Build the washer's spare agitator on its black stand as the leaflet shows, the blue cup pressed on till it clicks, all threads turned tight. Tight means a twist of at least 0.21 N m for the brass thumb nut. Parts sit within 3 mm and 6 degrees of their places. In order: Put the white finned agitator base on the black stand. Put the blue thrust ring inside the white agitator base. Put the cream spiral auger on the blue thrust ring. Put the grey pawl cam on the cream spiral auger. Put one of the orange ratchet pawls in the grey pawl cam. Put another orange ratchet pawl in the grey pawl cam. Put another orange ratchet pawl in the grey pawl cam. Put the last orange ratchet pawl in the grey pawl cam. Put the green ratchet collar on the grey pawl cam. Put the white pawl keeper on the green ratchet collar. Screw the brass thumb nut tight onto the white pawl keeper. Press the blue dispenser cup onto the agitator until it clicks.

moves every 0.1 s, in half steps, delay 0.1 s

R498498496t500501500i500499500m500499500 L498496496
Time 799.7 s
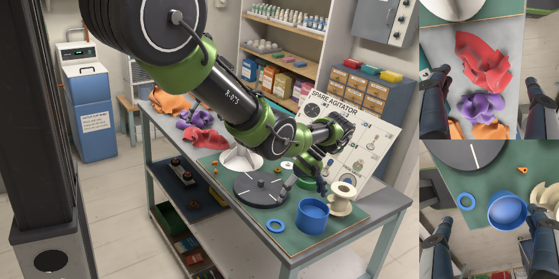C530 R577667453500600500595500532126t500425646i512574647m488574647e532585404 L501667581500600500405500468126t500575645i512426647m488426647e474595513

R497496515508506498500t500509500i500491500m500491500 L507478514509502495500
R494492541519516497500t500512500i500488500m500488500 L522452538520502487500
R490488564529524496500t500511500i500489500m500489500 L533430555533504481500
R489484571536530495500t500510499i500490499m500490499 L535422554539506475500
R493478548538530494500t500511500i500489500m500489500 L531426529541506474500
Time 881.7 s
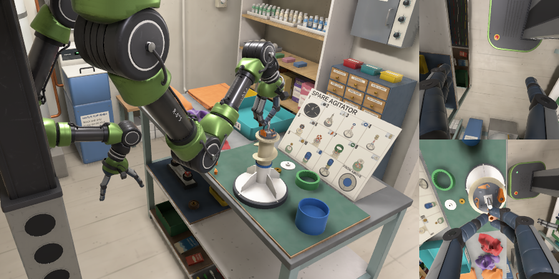C530 R551627501494600496414493450001t500491645i512508647m488509647e496617436 L425703500509599505414510450126t500575645i512426647m488426647e365617465

hold
R500500496500508500500
R504500494500516500500
R504502494500518500500
R502504495500516500500
R500508496
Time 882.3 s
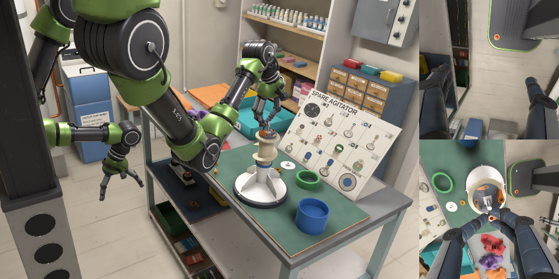C530 R551627500494600497410493456001t500491645i512508647m488509647e496617436 L425703500509599505414510450126t500575645i512426647m488426647e365617465

R498512496
hold
hold
hold
hold
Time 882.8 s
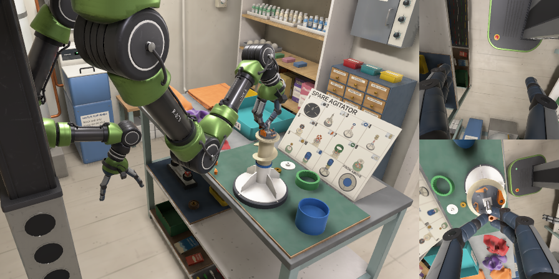C530 R551629500494600497409493459000t500491645i512508647m488509647e495618436 L425703500509599505414510450126t500575645i512426647m488426647e365617465

R499506498t500508497i500494498m500494498
R499510498t500512495i500491496m500491496
R499510498t500508496i500494497m500494497
Rt500498499i500501499m500502499
Rt500493500i500506500m500507500
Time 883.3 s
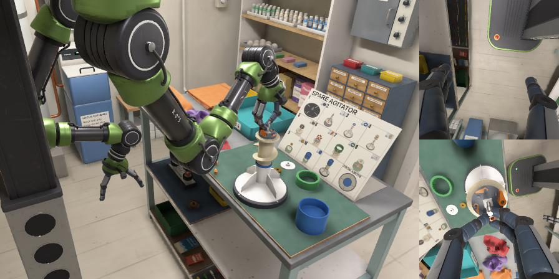C530 R551630500494600497409493459000t500492644i512508646m488507646e495618435 L425703500509599505414510450126t500575645i512426647m488426647e365617465

Rt500492501i500507501m500507501
Rt500492501i500507501m500507501
Rt500495501i500506501m500506501
R499498498m500503501
R499494498t500500501i500505501m500500501
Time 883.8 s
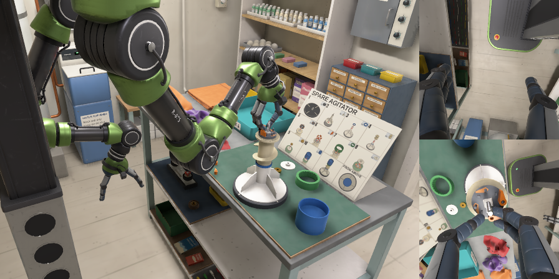C530 R551630500494600497409493459015t500483645i512513646m488516647e495618435 L425703500509599505414510450126t500575645i512426647m488426647e365617465

R499488498t500501500i500502501m500499500
R497482499t500505498i500497499m500495498
R497474499t500501499i500499500m500499499
R496466500t500496500i500503500m500504500
R495448503500498500500
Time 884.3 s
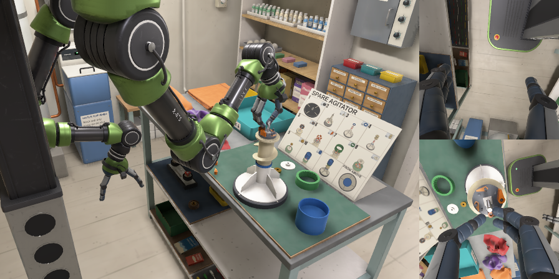C530 R551627500494600497409493459013t500485645i512514646m488514646e496617437 L425703500509599505414510450126t500575645i512426647m488426647e365617465

R496428505500494500500
R496420505500490500500
R496428502500490500500
R497450499500492500500
hold
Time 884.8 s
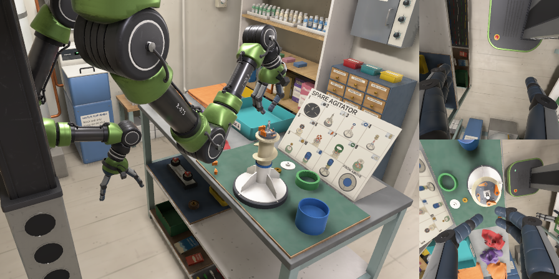C530 R551614501494600497411493455021t500481645i512518647m488518647e499613441 L425703500509599505414510450126t500575645i512426647m488426647e365617465

hold
hold
R499498498
hold
B498503500
B494511500
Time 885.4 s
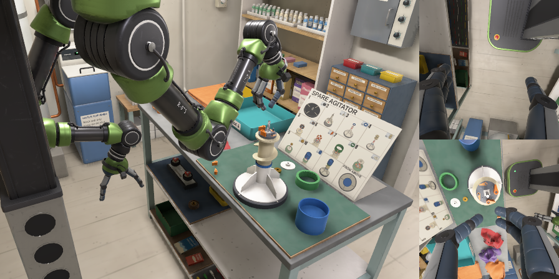C530 R551612501494600497412493454021t500481645i512518647m488518647e500612442 L425703500509599505414510450126t500575645i512426647m488426647e365617465

B488522500
B482533500
B476542500
B472549500
B470554500
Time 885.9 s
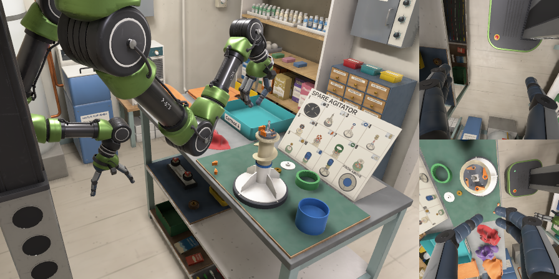C530 R538612508493600497412493454021t500481645i512518647m488518647e486612450 L412703507509599505414510450126t500575645i512426647m488426647e352617472

B469555500
B470553500
B472549500
B476542500
B481534500
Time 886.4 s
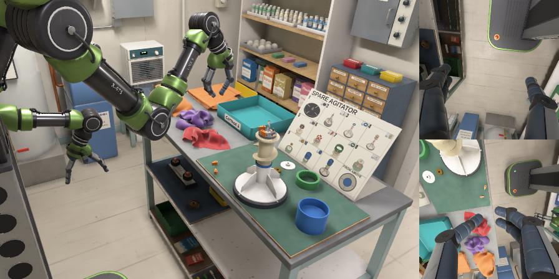C530 R508612526494600496412493454021t500481645i512518647m488519647e458612467 L383703524509599505414510450126t500575645i512426647m488426647e323617489

B487524500
B493512500
hold
hold
hold
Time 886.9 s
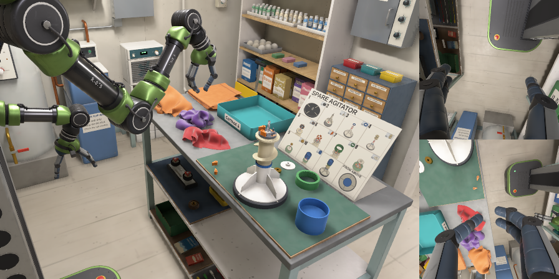C530 R497612532494600496412493454021t500481645i512518647m488519647e447612473 L372703531509599505414510450126t500575645i512426647m488426647e312617496

hold
hold
hold
hold
hold
